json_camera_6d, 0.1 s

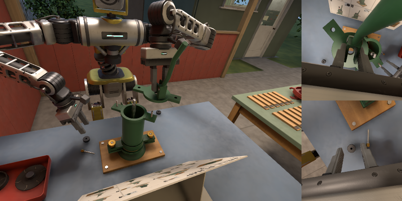R -273 106 606, 24 77 59, 7 59 -81, 40. L 28 -45 486, -1 92 38, -92 14 -36, 26. Base. Camera 570, 11 -80 -58
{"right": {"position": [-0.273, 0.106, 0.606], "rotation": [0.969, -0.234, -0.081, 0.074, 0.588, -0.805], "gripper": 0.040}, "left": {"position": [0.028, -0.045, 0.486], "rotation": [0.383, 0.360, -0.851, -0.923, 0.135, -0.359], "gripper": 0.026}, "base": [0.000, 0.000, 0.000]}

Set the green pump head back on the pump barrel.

{"right": {"position": [-0.296, 0.133, 0.635], "rotation": [0.963, -0.234, -0.133, 0.031, 0.587, -0.809], "gripper": 0.040}, "left": {"position": [-0.015, -0.057, 0.461], "rotation": [0.384, 0.348, -0.855, -0.923, 0.133, -0.360], "gripper": 0.016}, "base": [0.000, 0.000, 0.000]}
